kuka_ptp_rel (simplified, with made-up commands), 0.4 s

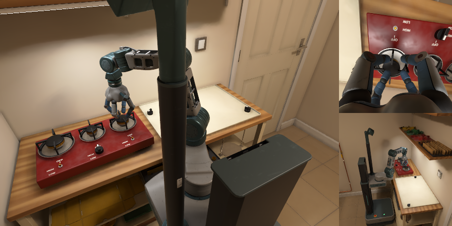R joints 25 -65 9 95 -2 75 -13, 486 172 157, 0 1 -100, 58 82 1, 45, tips 0 -32 158, 31 0 158, 0 32 157, -31 0 157. Torso joints 551. Base. Camera -341 304 711, 74 -35 -57, -45 -89 -3

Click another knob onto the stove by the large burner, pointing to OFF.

PTP_REL {A1 6.60, A2 6.11, A3 5.54, A4 -5.54, A5 1.42, A6 0.26, A7 -41.46}
GRIP(44.9)
